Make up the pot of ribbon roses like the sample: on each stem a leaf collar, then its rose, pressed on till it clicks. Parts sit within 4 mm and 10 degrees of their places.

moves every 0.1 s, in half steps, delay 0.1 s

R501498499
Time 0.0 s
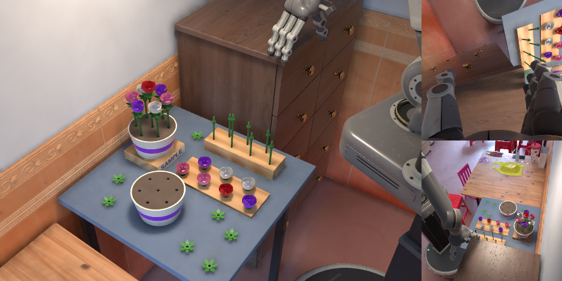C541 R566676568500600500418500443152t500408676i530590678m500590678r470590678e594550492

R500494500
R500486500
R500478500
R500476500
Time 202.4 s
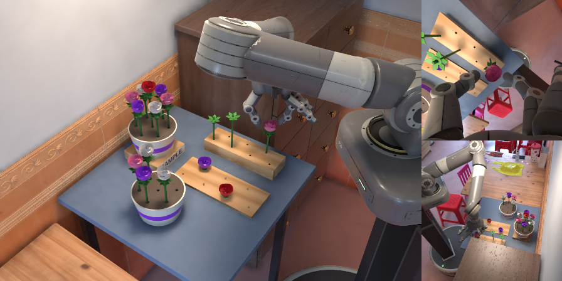C541 R542719529504600500600496503049t500463676i530625657m500535678r470624657e505611445

R499516499
R501510499
hold
R500500500
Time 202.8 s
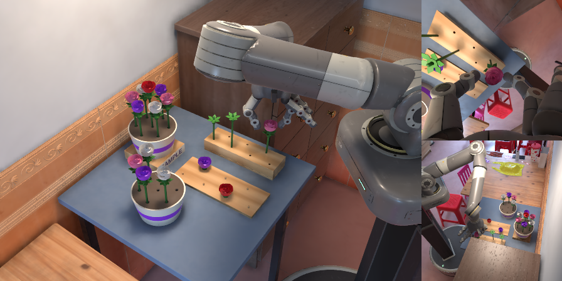C541 R542722529504600500600496503049t500463676i530625657m500535678r470624657e505613445

Rt500505500m500495500
hold
Rt500505500m500495500
Rm500497499
Rm500499500
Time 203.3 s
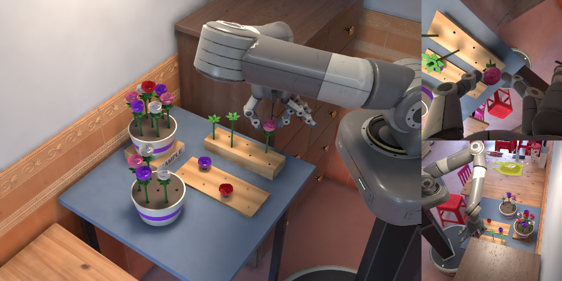C541 R542721529504600500600496503040t500467676i530625657m500531678r470624657e505613445

Rt500502499m500497499
Rt500505498i500496504m500493498r500496504
Rt500508498i500493506m500488497r500493506
Ri500493506r500493506
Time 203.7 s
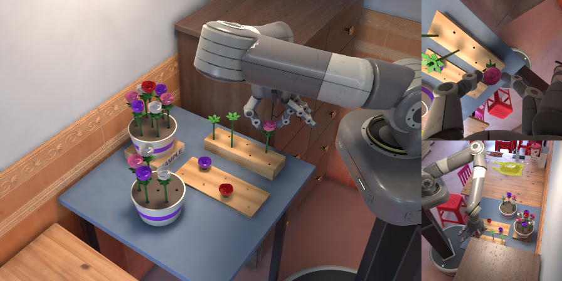C541 R542721529504600500600496503037t500469676i530624657m500529677r470624657e505613445

Ri500492506r500492506
Rt500507498i500492506r500492506
Ri500492506m500490497r500492506
Ri500492505m500491498r500492505
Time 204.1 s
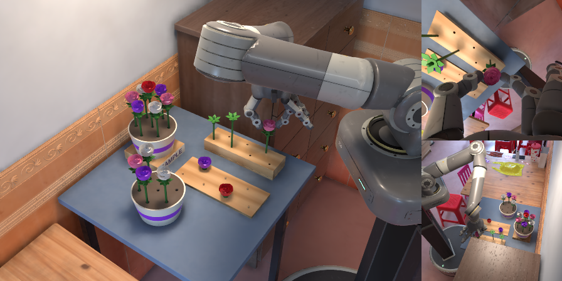C541 R542721529504600500600496503034t500470675i530614665m500527677r470614665e505613445

R500496500t500506499i500492505m500492498r500492505
R500486500i500493504r500492505e500498494
R500470500t500504500i500493504m500494499r500492505
R501446499t500503499m500496499r500495503
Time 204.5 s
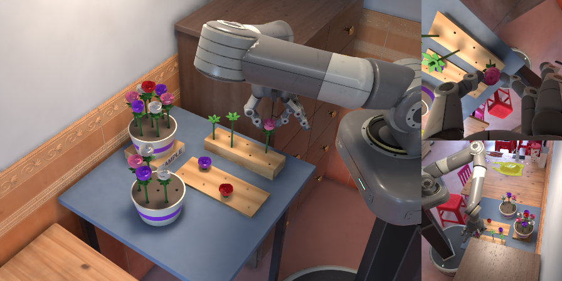C541 R542720529504600500600496503032t500471675i530605672m500526677r470605672e505613445

R496424496t500501500i500498501m500498500r500500499
R479408487i500502498m500499500r500504497
R459410470t500501500i500507496r500507495
R431438449t500499500i500510494m500499500r500509495e520480416
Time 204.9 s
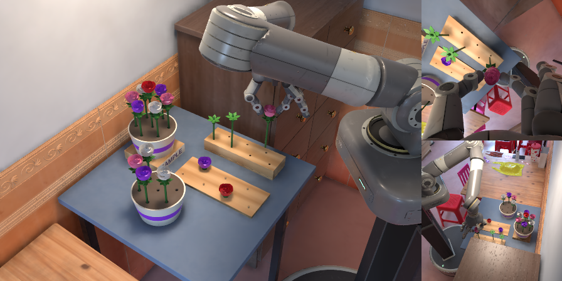C541 R540704528504600500600496503032t500471675i530601674m500526678r470601673e508602439

R409470434i500510494m500501500r500509494
R399488430i500508494r500509495
R399496427t500501500i500507495m500499500r500507495
R401498428i500506496m500499500r500505496
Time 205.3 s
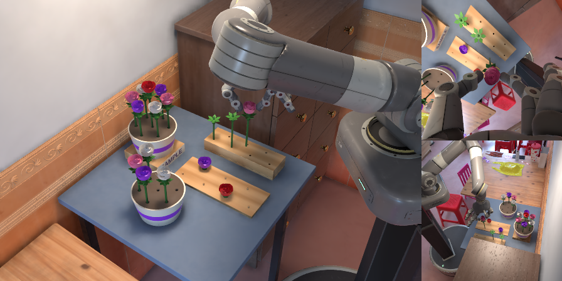C541 R522695515504600501600496503034t500470676i530612667m500527678r470613666e513601419

R401498428i500505497r500505496
R401496428e518526440
R402496427i500502498
R404496429i500503497r500504496
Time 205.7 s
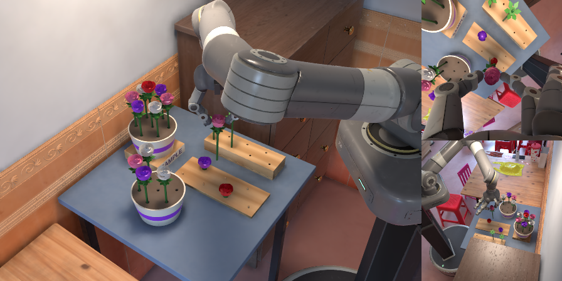C541 R500694498505600501600495503034t500470676i530619662m500527678r470618663e517606403

R408496433
R420498443
R438498454
R459498470
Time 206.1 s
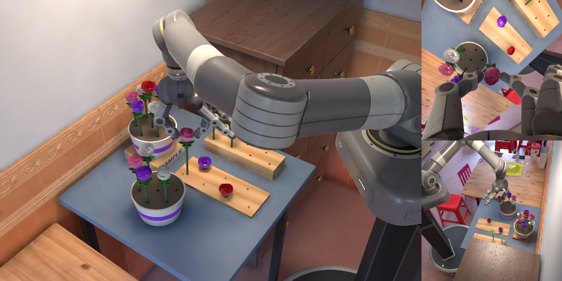C541 R480693483505600501600495503034t500470676i530618663m500527678r470617663e520611395

R477500484r500506495
R492500494
R499500499
hold
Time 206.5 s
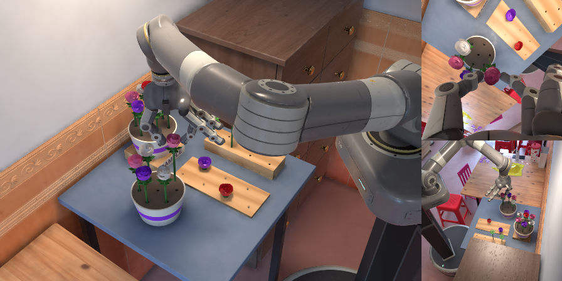C541 R474693479504600500600495503034t500470676i530618663m500527678r470620661e521612394

hold
hold
hold
hold
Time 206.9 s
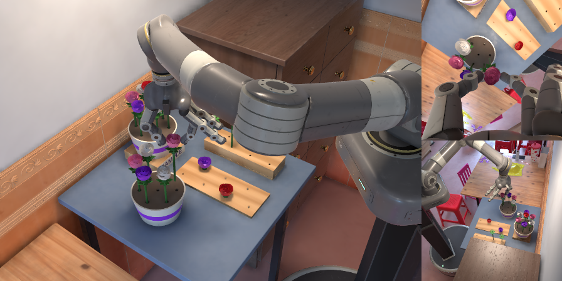C541 R474693479504600500600496503034t500470676i530618663m500528678r470622660e521612394

hold
hold
R500506500
R499516501500500497500
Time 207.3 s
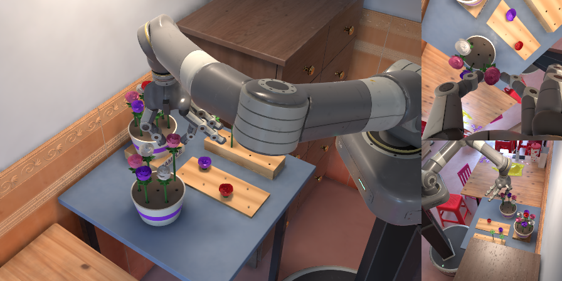C541 R474693479504600500600496503034t500470676i530618663m500528678r470622660e521612394

R499528501500500494500
R499536501e490532501
R499534501500500497500
R500526500
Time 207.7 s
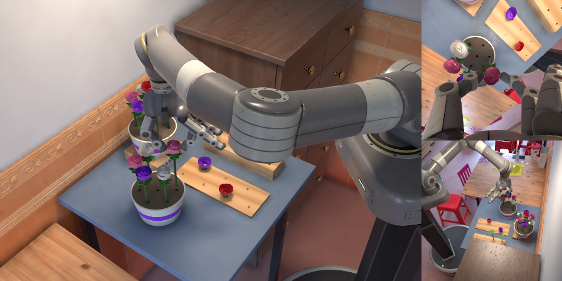C541 R474700479507600500600493503034t500470676i530618663m500528678r470622660e519616395

R500518500
R500514500
hold
hold
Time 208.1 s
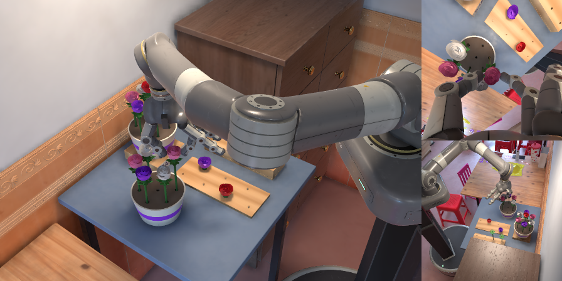C541 R474704479508600500600492503034t500470676i530618663m500528678r470622660e518620395

hold
R500508500
R500516500501500499500
R499522501
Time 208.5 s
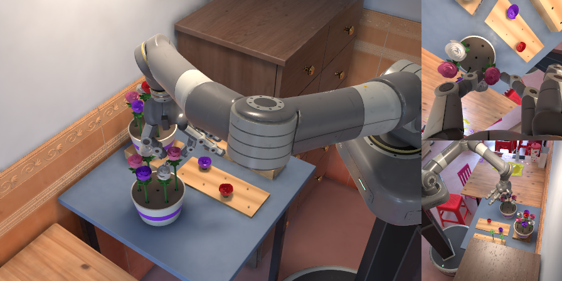C541 R474705479508600500600492503034t500470676i530618663m500528678r470622660e518620395

R500526500500500497500
R501524501
R500516500
R500508500
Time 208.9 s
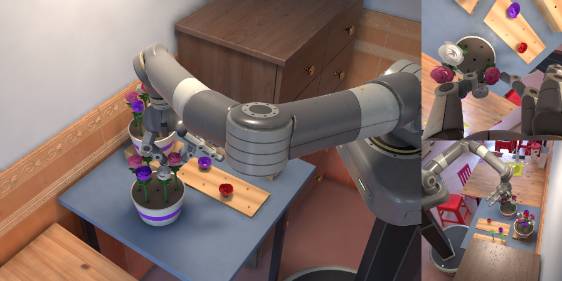C541 R474710479509600501600491503034t500470676i530618663m500528678r470622660e517624395

Ri500504497m500499500r500501499
Rt500501500i500501499
Rt500499500i500499500m500501500r500501500
Rt500497500i500499501m500502500
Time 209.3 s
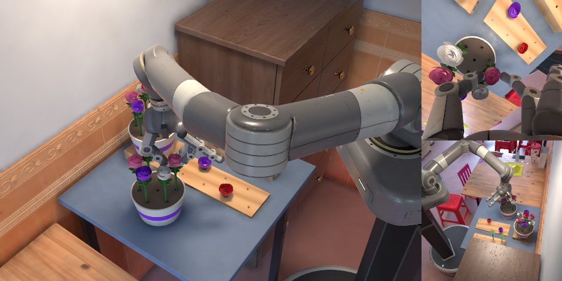C541 R473711479509600501600491503035t500470676i530619662m500528678r470621660e517624395

Rt500496500i500497503m500504500r500501499
Rt500495500m500505500
Rt500494500i500503497m500506500r500502498
Ri500507494r500504497
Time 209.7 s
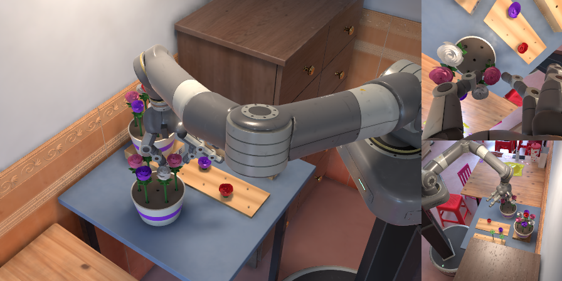C541 R473711479509600501600491503043t500466676i530616664m500532678r470620661e517624395

Rr500505496
Ri500505496
hold
hold
R497500503r500502498
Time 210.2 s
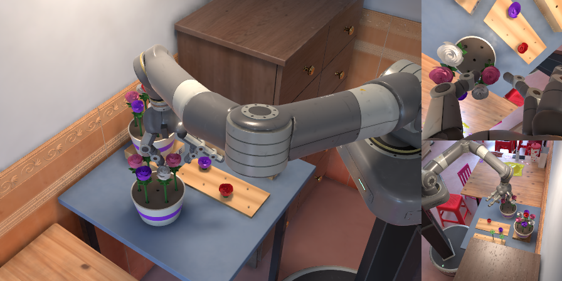C541 R473711479509600501600491503050t500462676i530625657m500536678r470623659e517624395

R496500504
R497500503
hold
Rt500504500m500495500r500502498
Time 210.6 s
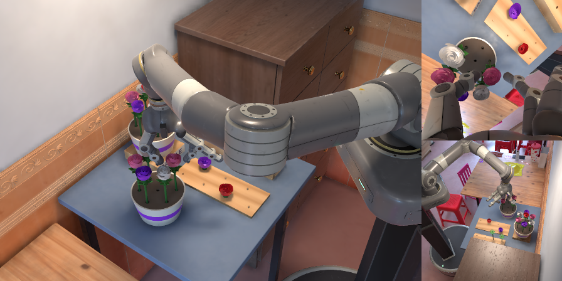C541 R473711479509600501600491503050t500462676i530624658m500536678r470623659e516624396

Rt500505500
Rt500505500m500494500
Rt500505500m500496500
Rm500495499r500502498
Rt500506498i500497503m500490497r500499501
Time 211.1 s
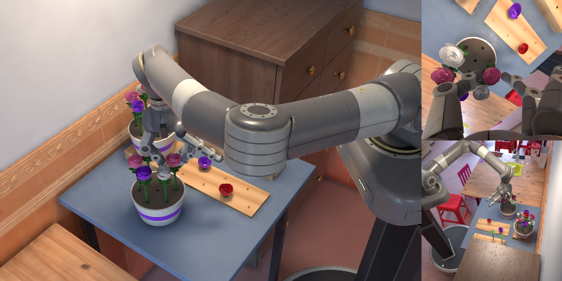C541 R473711479509600501600491503039t500468676i530624658m500530678r470622660e516624396

Rt500507498i500492507m500487496r500495504
R503500500t500507498i500491508m500489497r500492506
R506500497t500507498i500491507m500489497r500491506
R506500497t500508498i500492506r500492506
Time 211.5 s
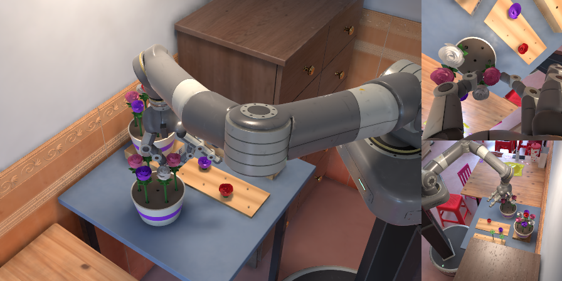C541 R473711479509600501600491503034t500469675i530616664m500527677r470615665e516624396

R506500497i500493505r500492505
Rt500506499i500494504m500491498r500492505
Rt500504499i500498501m500494498r500497502
Rt500501500i500502499m500498500r500503498
Rt500499500i500504497m500501500r500505497
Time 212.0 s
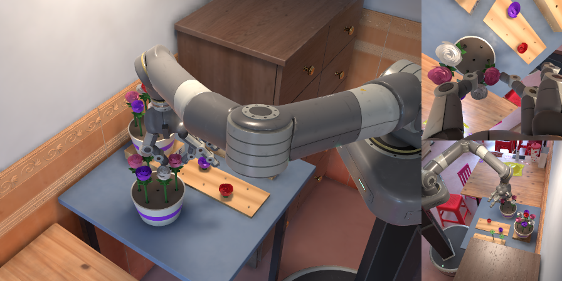C541 R474711479509600501600491503032t500471675i530608670m500526677r470606671e517624395

Rt500497500i500503498m500503500
Rt500496500m500504500
Rt500495500m500504500
Rt500494500i500506495m500506500r500507495
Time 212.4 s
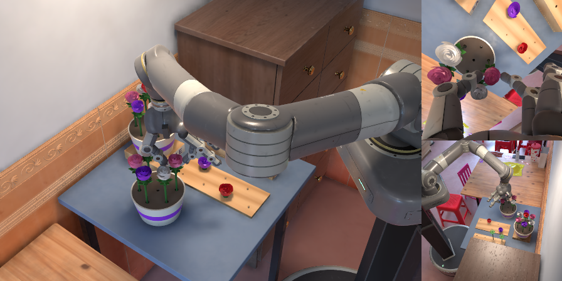C541 R474711479509600501600491503039t500468675i530612668m500529678r470610669e517624395

Ri500509493m500505500r500511492
Ri500510492m500504500r500510492
Ri500507494r500507494
Ri500504496r500505496
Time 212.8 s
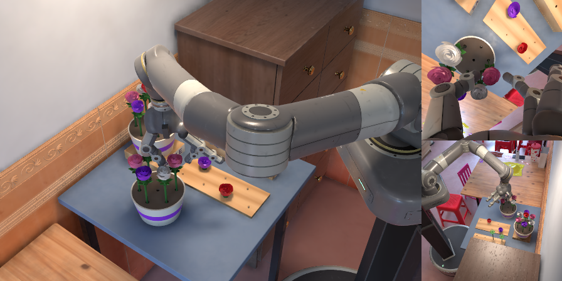C541 R474711479509600501600491503049t500463675i530621660m500535678r470619662e517624395

Ri500503497
Rr500504496
hold
hold
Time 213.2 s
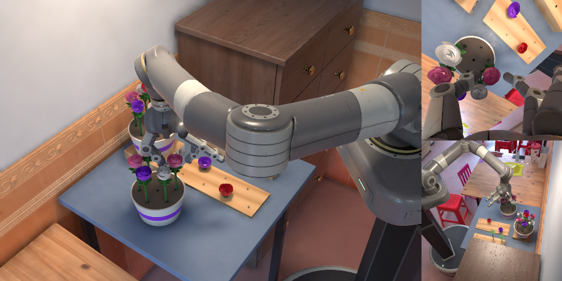C541 R474711479509600501600491503050t500462675i530624657m500535678r470623658e517624395

R500488500
R500474500
R501454501
R505444509500502500500
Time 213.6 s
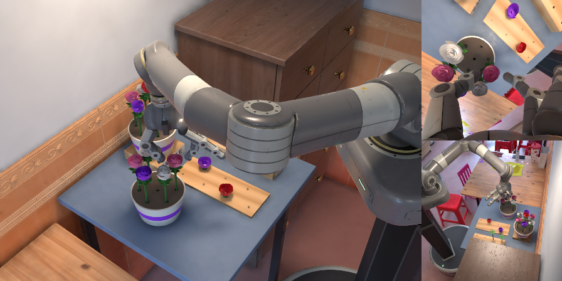C541 R474707479509600501600491503050t500462675i530624657m500535678r470624657e517622395

R516476535500508500500
R529522563499516501500e475520534
R534558578500520503500
R534576578500518503500
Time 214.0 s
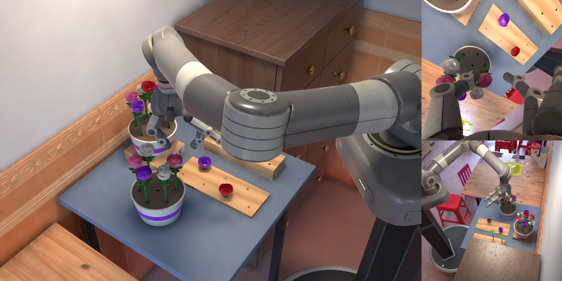C541 R478706489508600500600492495050t500462675i530624657m500535678r470624657e515620399

R536582573500518503500
R537584575501518504500
R537582575503518503500
R533578571503518503500e477564557
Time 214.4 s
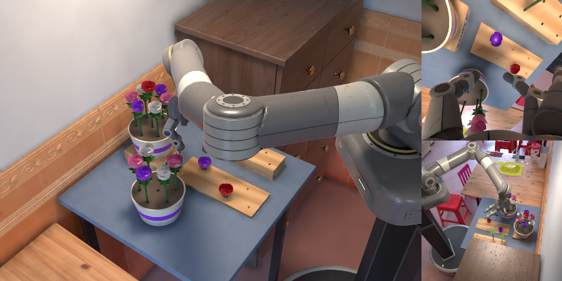C541 R486724505506600498598494481050t500462675i530624657m500536678r470624657e508631412

R529568560501516504500e485558549
R524556549500512503500
R516536532501508501500
R509522519
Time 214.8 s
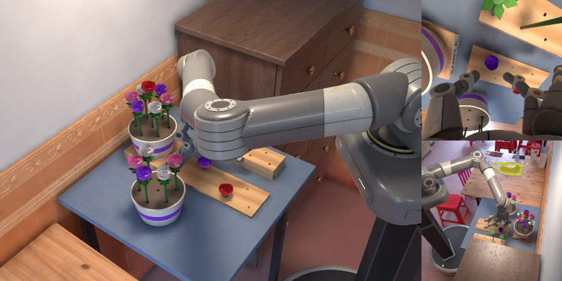C541 R492738518504600498595495470050t500462675i530624657m500536678r470624657e504643424

R504510507
hold
hold
R500508500
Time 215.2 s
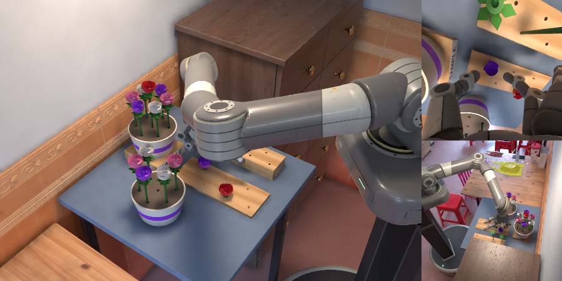C541 R493740520504600498595496469050t500462675i530624657m500536678r470624657e503645426

R501520499
R501536499500502500500
R500544500
R500538500
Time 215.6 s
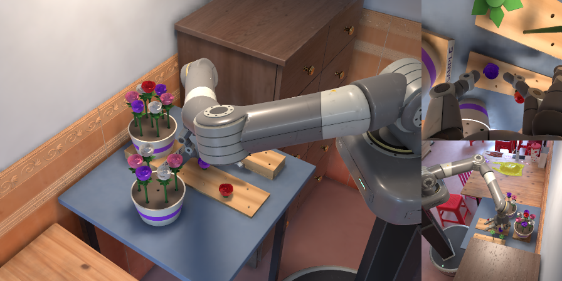C541 R493746519504600498595496468050t500462675i530624657m500536678r470624657e504648427

R501526499
R500512500
hold
hold
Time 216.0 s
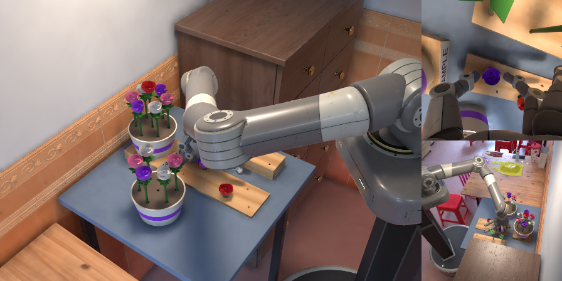C541 R493751519504600498595496468050t500462675i530624657m500536678r470624657e504652427

Rt500503500m500496500
Rt500504500
Rm500496500
Rt500504500m500496500
Rt500504500m500496500
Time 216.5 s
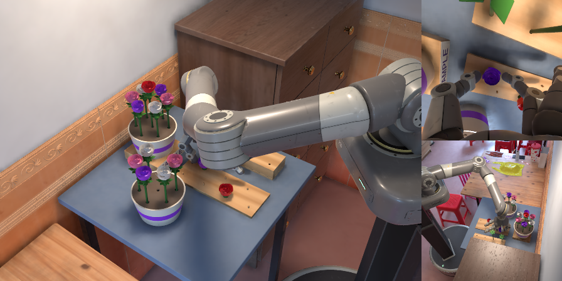C541 R493751519504600498595496468043t500465675i530624657m500532678r470624657e504652427

Rt500500501m500499500
Rt500503500i500498502m500495499r500498502
Rt500506499i500493506m500490498r500493506
Rt500507498m500489497r500493506
